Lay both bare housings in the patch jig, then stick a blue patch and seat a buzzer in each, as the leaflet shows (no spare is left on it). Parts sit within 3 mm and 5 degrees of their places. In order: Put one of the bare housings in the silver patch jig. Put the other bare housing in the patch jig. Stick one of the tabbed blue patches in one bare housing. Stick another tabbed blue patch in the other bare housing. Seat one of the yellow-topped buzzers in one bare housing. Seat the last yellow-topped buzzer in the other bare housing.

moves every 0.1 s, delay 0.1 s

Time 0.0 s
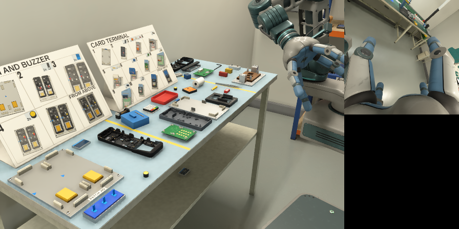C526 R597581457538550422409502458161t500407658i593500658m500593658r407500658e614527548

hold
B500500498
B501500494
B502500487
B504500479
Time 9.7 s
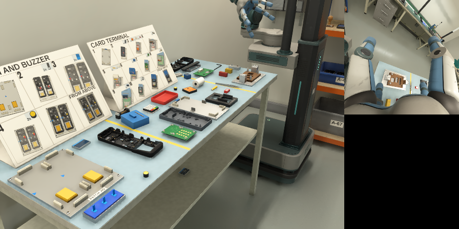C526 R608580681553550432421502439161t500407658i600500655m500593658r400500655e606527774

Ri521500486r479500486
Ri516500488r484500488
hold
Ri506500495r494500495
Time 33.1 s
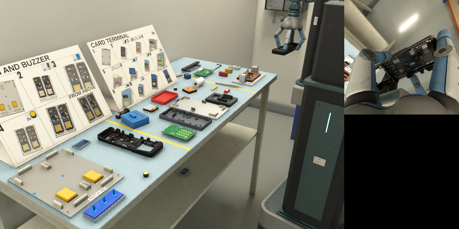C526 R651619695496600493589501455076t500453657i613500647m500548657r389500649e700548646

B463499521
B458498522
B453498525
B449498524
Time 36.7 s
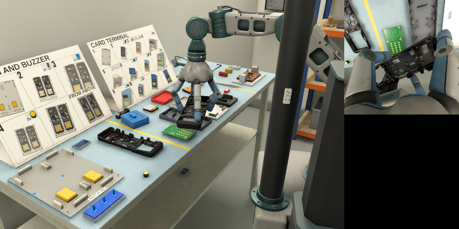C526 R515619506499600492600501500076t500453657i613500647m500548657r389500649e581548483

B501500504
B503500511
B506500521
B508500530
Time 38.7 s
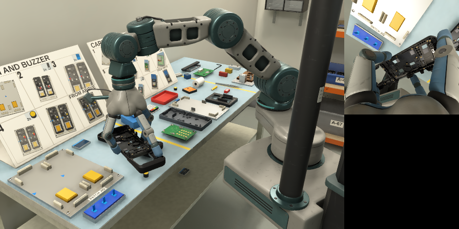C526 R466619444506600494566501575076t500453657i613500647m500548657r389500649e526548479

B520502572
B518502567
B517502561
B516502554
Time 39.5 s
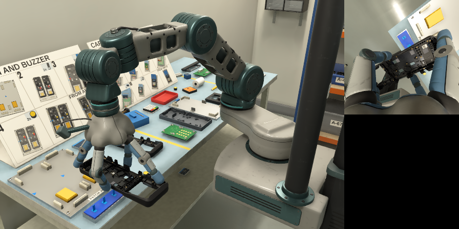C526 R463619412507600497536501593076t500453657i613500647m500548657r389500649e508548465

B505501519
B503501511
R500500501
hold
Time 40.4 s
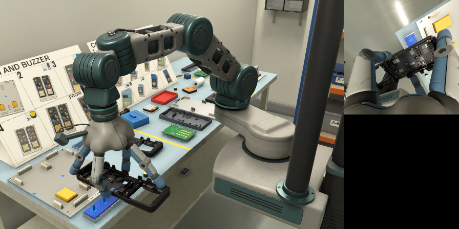C526 R461619410507600497533501594076t500453657i613500647m500548657r389500649e505548463

R467509518e483501502
R460510521e477510503
R457512523
R455512524
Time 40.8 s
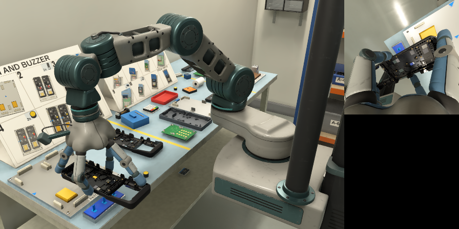C526 R447623417508600497533500594076t500453657i613500647m500548657r389500649e496551465

R455513524500501501500
R454512524
R455512524
R457511523e471521502
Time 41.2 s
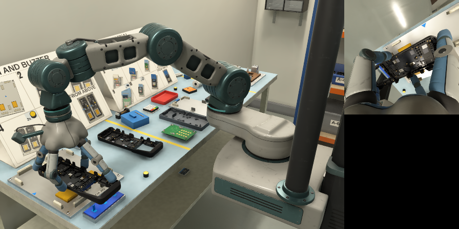C526 R426629429508600497533501594076t500453657i613500647m500548657r389500649e483557465

R461511521e474522502
R469509517
R476506513
R484503508
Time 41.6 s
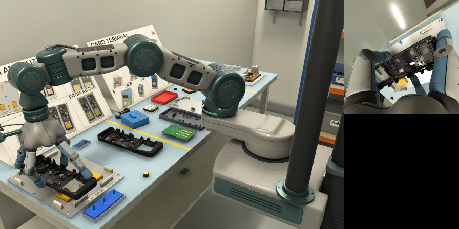C526 R412633437508600497533501594076t500453657i613500647m500548657r389500649e473564466

R490502505500501501500
R495501502
hold
hold
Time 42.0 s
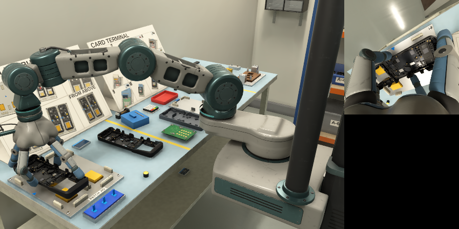C526 R410634438507600496534501594076t500453657i613500647m500548657r389500649e472565465

hold
R500499500
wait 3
R500501500
R500503500
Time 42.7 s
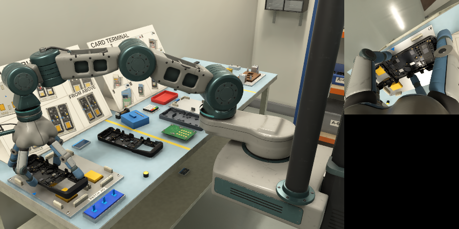C526 R410634438507600497534501594076t500453657i613500647m500548657r389500649e472565465

R500505500499501500500
R499506500499502501500
R499506500
R500505500
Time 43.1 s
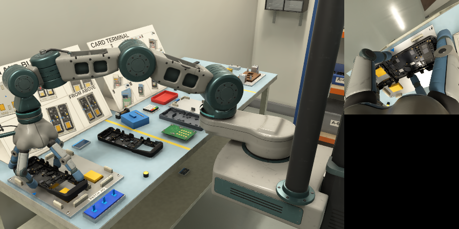C526 R409636438506600496536502593076t500453657i613500647m500548657r389500649e472566466

R500505500
R500506500
R500506500
R500505500
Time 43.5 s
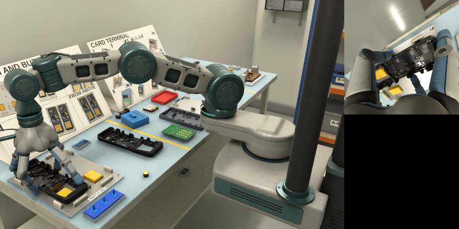C526 R409639438506600496536502593076t500453657i613500647m500548657r389500649e472568466

R500504500e499506501
R500503500
hold
hold
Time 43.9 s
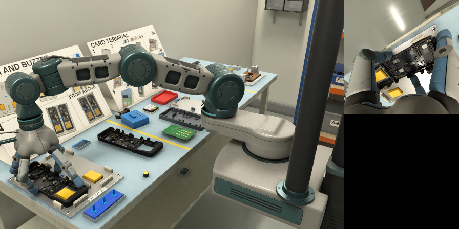C526 R409640438506600496536502593076t500453657i613500647m500548657r389500649e472569466

Rt500502500m500496499
Rt500501500i499500500m500499500
Rt500499500i499500500m500501500
Rt500497500i500500501m500503500
Rt500495500i499500501m500505500
Ri500500501
Rm500502500
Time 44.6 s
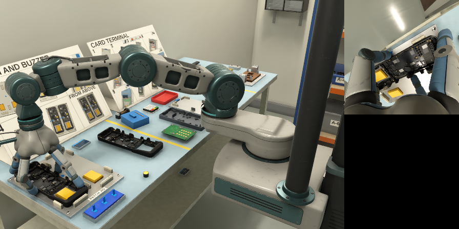C526 R409640438506600496536502593084t500449657i613500647m500552657r389500649e472569466

hold
R501498500i498500501
R501491500i496500502
R501482501
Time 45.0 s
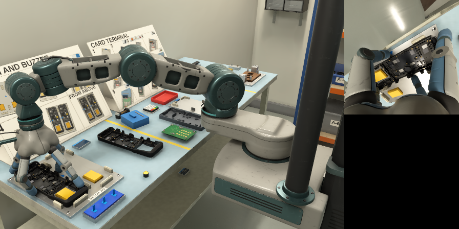C526 R409639438506600496536502593086t500448657i612500648m500553657r389500649e472568466

R503472505t500499500i504500497r496500497
R508468511i509500493r492500494
R519476523500499499500t500499500i510500492m500501500r490500492
R529489534500498499500i508500493r491500493e526480529
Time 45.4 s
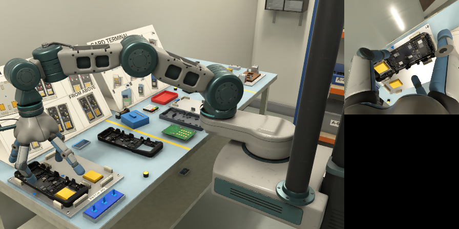C526 R413628442506600496535502594087t500447657i618500643m500553657r383500644e476559470

R533499541500498499500i505500496r494500495
R534503541500498499500
R534505540501497498500i502500499r498500498
R534504540i501500499
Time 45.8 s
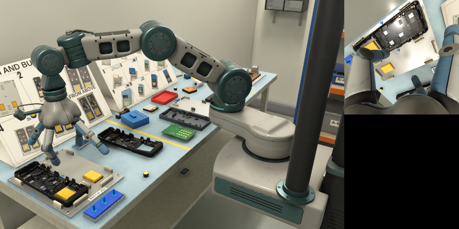C526 R425628457506600496533502595088t500447657i623500639m500553657r377500639e490554483

R534504541500498499500e535493527
R534504541500498499500
R534504541500497499500
R533504539
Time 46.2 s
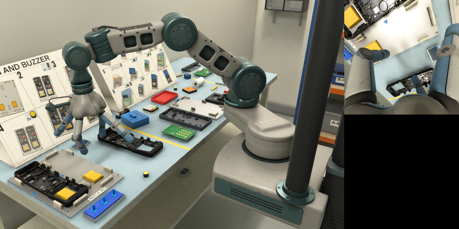C526 R441630476508600497529501596088t500447657i624500638m500553657r376500638e505550493

R531504538500498499500
R528503535501498498500
R523503527
R517502520500499499500e516499508
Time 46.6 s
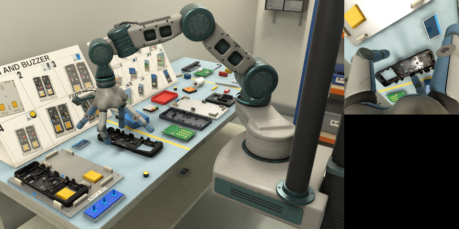C526 R452631489509600497526500597088t500447657i624500638m500553657r376500638e516546499

R511501513
R507501509
hold
R501500501
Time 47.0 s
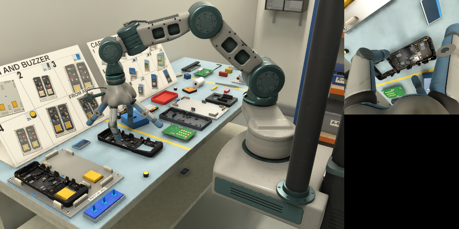C526 R457632494509600497525500597088t500447657i624500638m500553657r376500638e520546501

hold
hold
hold
R500508500
R500517500
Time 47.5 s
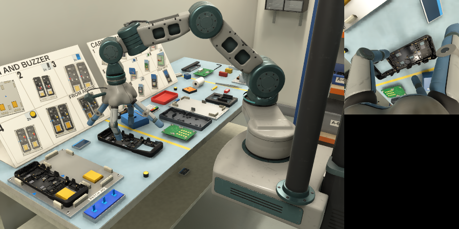C526 R457632494509600497525500597088t500447657i624500638m500553657r376500638e519546501

R500521500
R500519500
R501514500
R501510500
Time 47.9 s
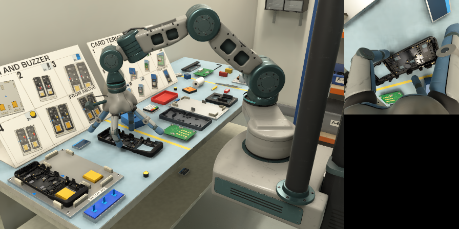C526 R457641494509600497526500597088t500447657i624500638m500553657r376500638e518549501

hold
hold
hold
Rt500505500m500495500
hold
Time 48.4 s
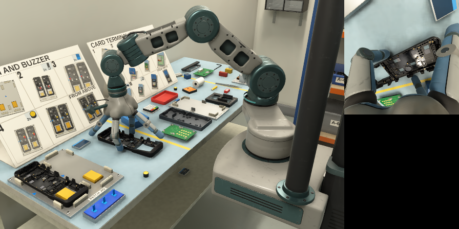C526 R457642494509600497525500597086t500448657i624500638m500553657r376500638e517549501

Rt500505500m500495500
Rt500505500m500495500
Rt500501500m500500501
Rt500502499i499500501m500495499r501500501
Ri496500503r504500503
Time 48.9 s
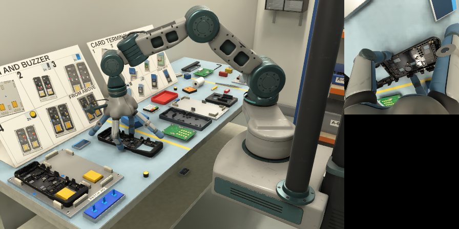C526 R457642494509600497526500597078t500452657i624500639m500549658r376500639e518549501

Rt500503500i495500504m500494499r505500504
Ri494500505r506500505
Rt500504500i493500505r507500505
Ri494500505r506500505
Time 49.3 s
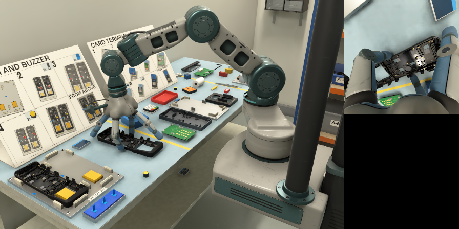C526 R457642494509600497525500597077t500453657i616500645m500548657r384500645e518549501

R500499500i494500505r506500505
R500492500
R499484499i497500502r502500501
R497473497i502500498m500494499r497500498
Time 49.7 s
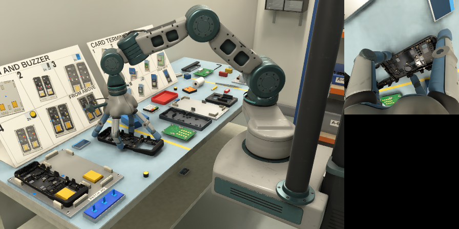C526 R457637494509600497525500597070t500456657i612500648m500545657r388500648e518548501

R493468493501501500500t500503499i503500498m500495499r497500498
R483475481t500503500i499500500r500500499
R478489476500502500500t500504501i510500492m500497501r490500492
R486499484t500503501m500497501
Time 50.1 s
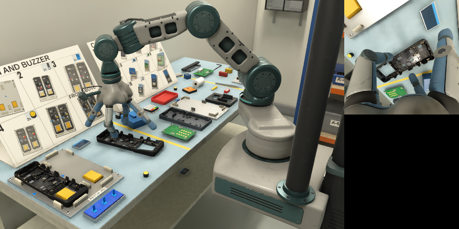C526 R451629488509600498527500596063t500459657i615500646m500541656r385500645e515546498

Rt500504500m500497501
R501499501t500505500m500496500
Rt500505500m500495500
Rt500505500m500495500
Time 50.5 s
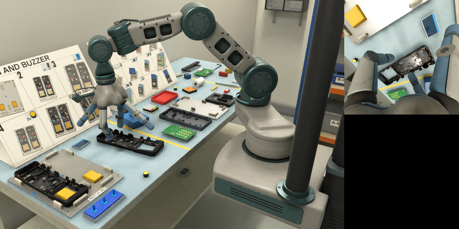C526 R450629487509600497528500596053t500464657i624500639m500537657r376500639e514547498

Rt500505500m500496500
R500497500t500505500m500496500
R500492500t500505500m500496500
R500488500t500486500m500513500
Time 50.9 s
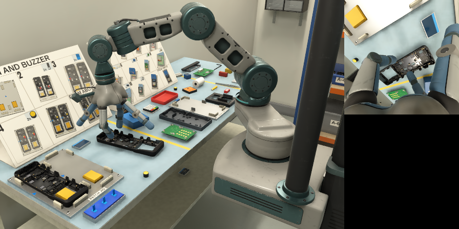C526 R450627487509600497528500596042t500471657i624500638m500531657r376500638e514546498

R500489500t500476500m500522500
R500494500
R501498500
hold
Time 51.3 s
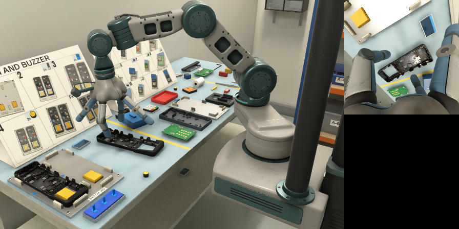C526 R450624487509600497528500596086t500447658i624500638m500552657r376500638e514545498

hold
hold
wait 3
R505505505500498500500
R510511510500496500500
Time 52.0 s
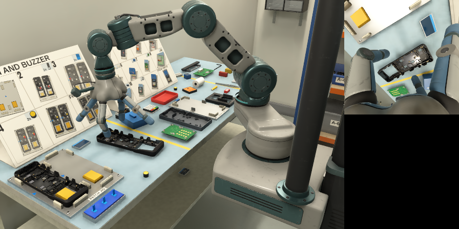C526 R451626488509600498526500597088t500447657i624500638m500553657r376500638e515545498

R514514514500494500500
R514515515500494500500
R511512511500495499500
R507507507500497499500
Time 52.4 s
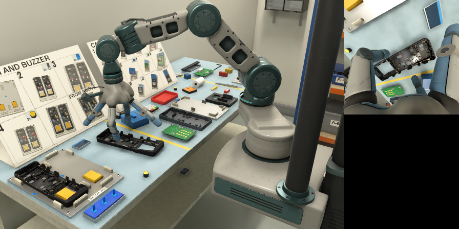C526 R456631493509600498519500598088t500447657i624500638m500553657r376500638e519545500

R503504503500498500500
hold
hold
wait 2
R500508500
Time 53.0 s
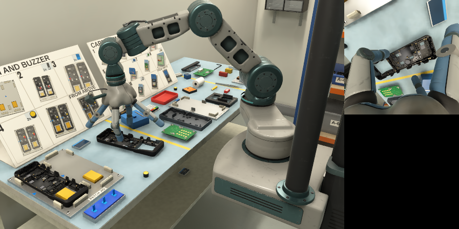C526 R457632493509600498517500599088t500447657i624500638m500553657r376500638e519545500

R500517500
R501521501
R501518501
R500514500
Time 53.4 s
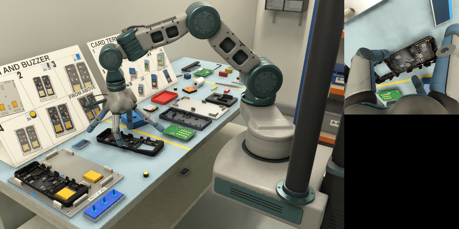C526 R457639494510600498517500599088t500447657i624500638m500553657r376500638e517547500

R500510500
R500505500
hold
R500500500
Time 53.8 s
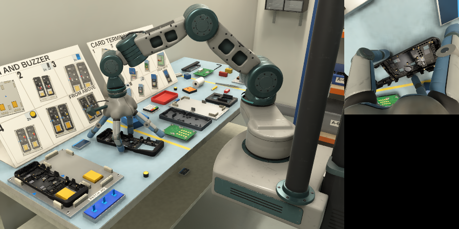C526 R457642494510600498517500599088t500447657i624500638m500553657r376500638e517548500

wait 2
Rt500505500m500495500
hold
Rt500505500m500495500
Rt500505500m500495500
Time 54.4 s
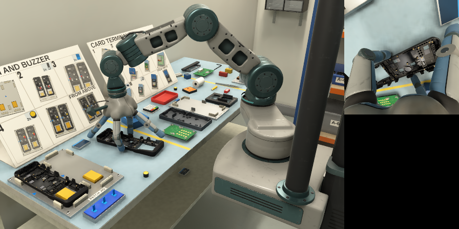C526 R457642494509600498517500599079t500452658i624500638m500549657r376500638e517548500

Rt500505500m500499500
Rt500502500m500497500
Rt500502499i497500502m500494499r503500502
Rt500503499i495500504m500492499r504500504
Ri494500505m500493499r506500505
Ri494500505r507500505
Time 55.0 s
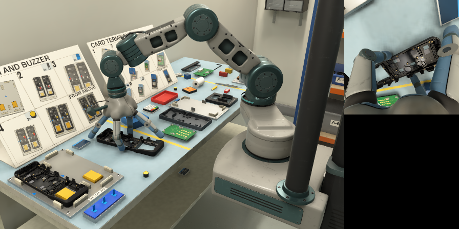C526 R457642494509600498517500599077t500453657i619500643m500548658r381500643e517548500

Ri494500505r505500504
Ri493500505r506500504
hold
R500499500
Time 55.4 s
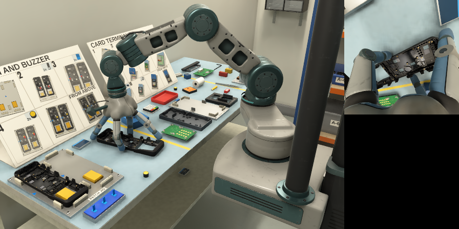C526 R457642494509600498517500598077t500453657i614500646m500548658r387500647e517548500

R500492500r502500502
R500483499e505497500
R498472497e506494500
R494467493500501500500e501495498
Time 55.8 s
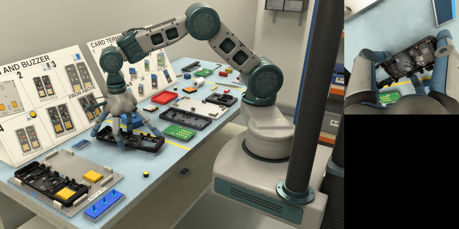C526 R457635493509600498517500598076t500453657i612500648m500548658r389500649e518546500

R482476481500502500500r498500499
R471489470500504500500
R465500463500505500500r497500498
R465505462500505501500r496500497
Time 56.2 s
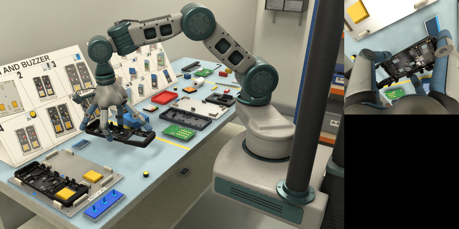C526 R446629482509600498522500597076t500453657i612500648m500548658r387500647e510548496

R465507462500505501500
R465507462500505501500
R467507464500505501500
R470506467500504501500e472517480
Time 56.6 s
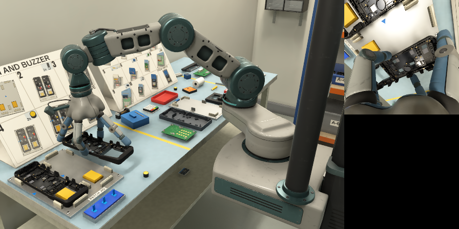C526 R430632465508600497530500595076t500453657i612500648m500548658r384500645e495554487

R476505474500503501500
R482504481499503501500
R488501488
R493500493
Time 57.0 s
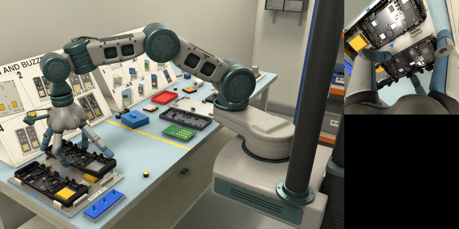C526 R424634458508600496534501594076t500453657i612500648m500548658r384500645e486558482

R496500496500500501500
hold
hold
hold
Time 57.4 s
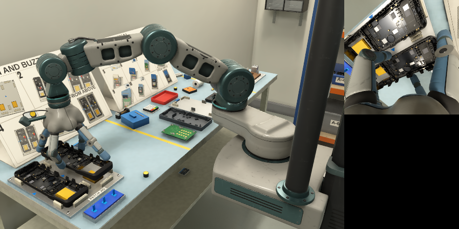C526 R422634457507600496534501594076t500453657i612500648m500548658r384500645e486559481

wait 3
R500501500
R500504501499501500500
R501506501499502499500
R501506501499502499500
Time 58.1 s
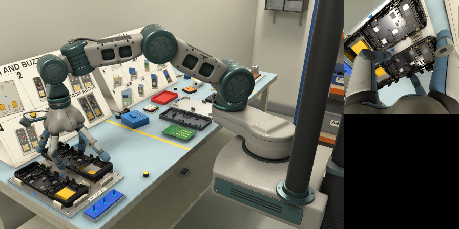C526 R423635457507600496535502594076t500453657i612500648m500548658r384500645e486559481

R500505500499501500500
R500505500
R500506501
R500506500
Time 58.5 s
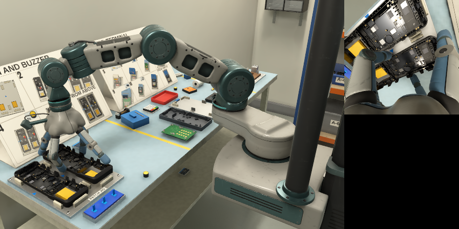C526 R423638458507600495536502593076t500453657i612500648m500548658r384500645e485559482

R500505500
R500505500
R500504500
hold
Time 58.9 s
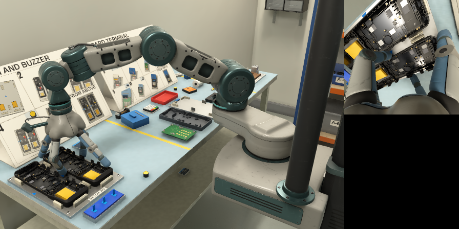C526 R422640457507600495536502593076t500453657i613500647m500548658r384500645e485560481

R501501500
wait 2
Rt500502500i499500501m500497500
Rt500501500i499500500m500499500
Rt500498500i499500500m500502500
Rt500496500i499500500m500504500
Ri499500501
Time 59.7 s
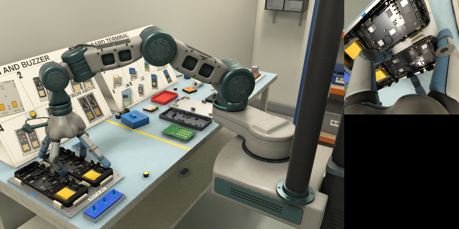C526 R423640457507600495536502593080t500451657i614500646m500550658r384500645e485560481

Rm500502500
R500496500
R500488500
R501478499
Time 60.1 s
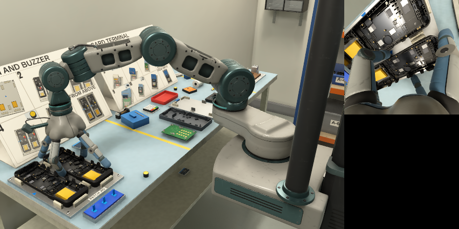C526 R423638457507600495536502593083t500449657i613500647m500551658r384500645e485559481

R502467496500497500500i504500497r497500497
R506468492500492500500t500511500i511500491m500489500r492500493e504488498
R510480486499487501500t500512500m500488500e508494498
R514493483499483501500t500512500m500488500
